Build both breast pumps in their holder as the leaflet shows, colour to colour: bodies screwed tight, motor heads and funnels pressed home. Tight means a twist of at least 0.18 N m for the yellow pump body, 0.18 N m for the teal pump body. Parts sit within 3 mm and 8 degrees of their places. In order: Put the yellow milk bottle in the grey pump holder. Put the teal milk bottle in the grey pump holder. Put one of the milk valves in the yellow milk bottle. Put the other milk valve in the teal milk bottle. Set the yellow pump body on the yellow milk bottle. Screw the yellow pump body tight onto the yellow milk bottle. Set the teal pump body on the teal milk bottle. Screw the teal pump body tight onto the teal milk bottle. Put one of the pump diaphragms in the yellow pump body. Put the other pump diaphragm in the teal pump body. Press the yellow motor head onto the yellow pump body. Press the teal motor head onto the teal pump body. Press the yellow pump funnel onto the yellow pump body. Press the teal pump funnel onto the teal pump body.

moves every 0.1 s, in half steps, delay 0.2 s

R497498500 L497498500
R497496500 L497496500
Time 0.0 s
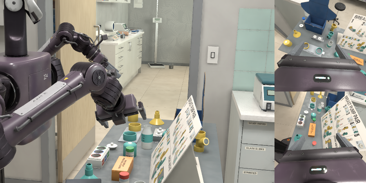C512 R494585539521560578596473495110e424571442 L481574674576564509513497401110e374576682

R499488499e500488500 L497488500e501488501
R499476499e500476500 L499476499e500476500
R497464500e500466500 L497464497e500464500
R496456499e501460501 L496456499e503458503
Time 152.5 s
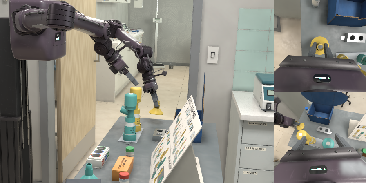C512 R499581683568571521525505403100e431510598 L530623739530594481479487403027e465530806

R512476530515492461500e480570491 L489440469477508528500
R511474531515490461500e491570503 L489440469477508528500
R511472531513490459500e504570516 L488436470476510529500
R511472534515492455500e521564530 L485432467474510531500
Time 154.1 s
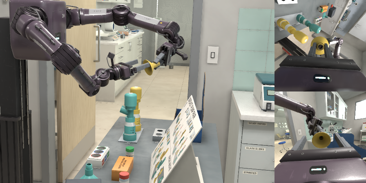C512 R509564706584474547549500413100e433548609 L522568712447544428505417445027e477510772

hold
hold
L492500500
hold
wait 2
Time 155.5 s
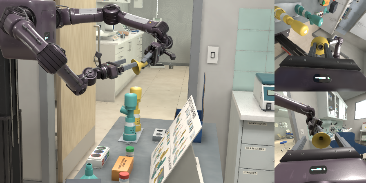C512 R490563709584474547549500413100e416548612 L504567715447544428505416445027e459509777

hold
hold
hold
hold
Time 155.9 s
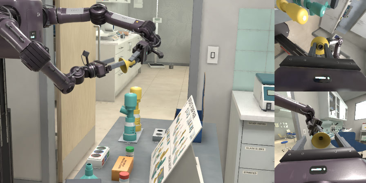C512 R480563711584474547549500413100e406548615 L493567717447544427505416445027e450511776

hold
hold
hold
hold
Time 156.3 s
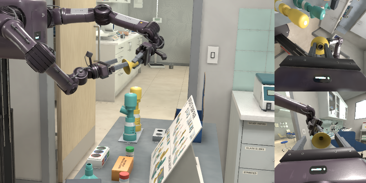C512 R482564711584474547549500413100e407548614 L496568717447544428505416445027e451510778

hold
R500502500
R496512501 L494508503
R493526501 L494516503
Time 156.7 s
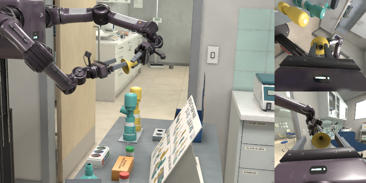C512 R482564711584474547549500413100e407548614 L495568717447544428505416445027e451510777

R496540501 L496520501e501520493
R499548501 L499518501e501518496
R500540500 L499512501500500500500e500514494
R500526500
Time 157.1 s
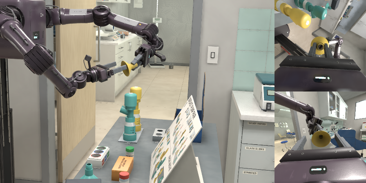C512 R482569711584474547549500413100e406552616 L495571717447544428505416445027e451512777

R497512500
hold
hold
hold
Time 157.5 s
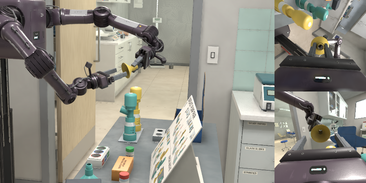C512 R483576711584474547549500413100e406555619 L496573717446544428505416445027e451513778

hold
hold
hold
R513494507
R528490514500498500500
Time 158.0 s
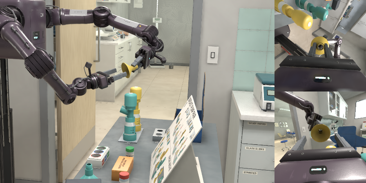C512 R482576711584474547549500413100e406555619 L496573717446544428505416445027e451513777

R534488520
R537488520
R531488517
R520490512
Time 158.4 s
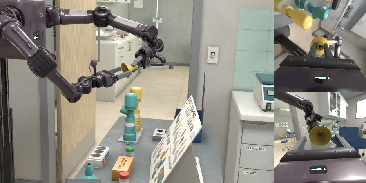C512 R489575714584474548550500413100e408555621 L496573717446544428505416445027e451513777

R507494507
hold
hold
R497498497500500500466
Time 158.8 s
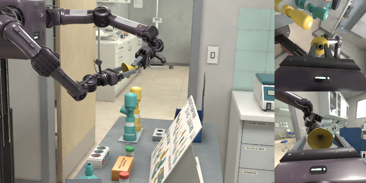C512 R493573717584474548550500413100e411554624 L496573717446544428505416445027e451513778

hold
hold
hold
hold
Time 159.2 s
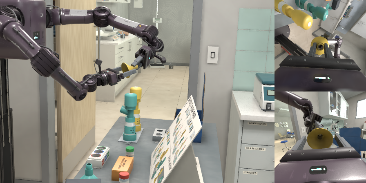C512 R493573717584474548550500413100e411554624 L496573717446544428505416445027e451513778

hold
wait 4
L494498500500500500529
hold
hold
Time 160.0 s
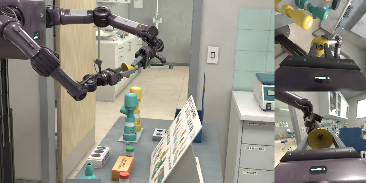C512 R493573717584474548550500413078e411554624 L496573717446544428505416445027e451513778

hold
hold
hold
R491498503501500504500 L501494507
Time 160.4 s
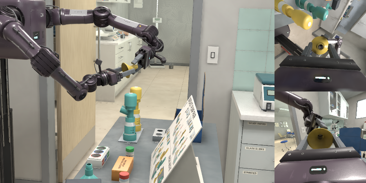C512 R493573717584474548550500413078e411554624 L496573717446544428505416445056e451513778

R482498507500500514500e503484489 L511484520e500500497
R479492521501500530500e507470482 L519482531507500490540e498484510
R483484545502498551500 L521486536517496475540e496464518
R480484554501502561500 L518492527523492463540
